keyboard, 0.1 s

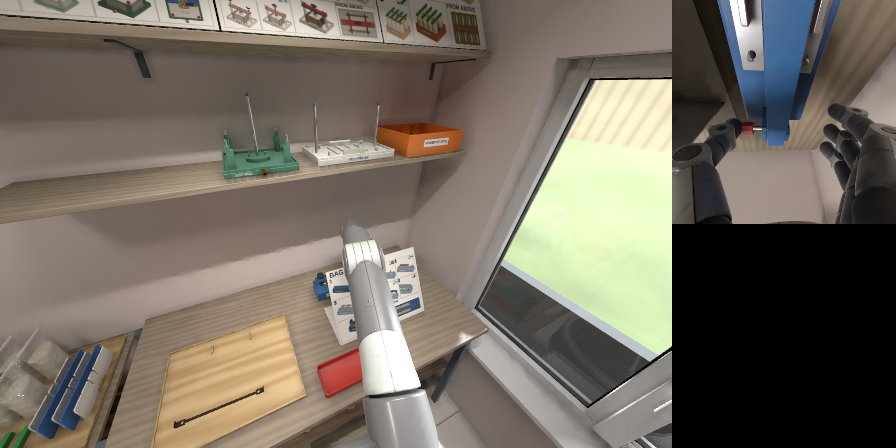R 174 785 879, 39 88 27, -43 -9 90, 111, tips 0 -68 176, 30 66 178, 0 66 178, -30 66 178. Base. Camera 885, 0 53 85, 100 0 0

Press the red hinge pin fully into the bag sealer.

> a1 w2
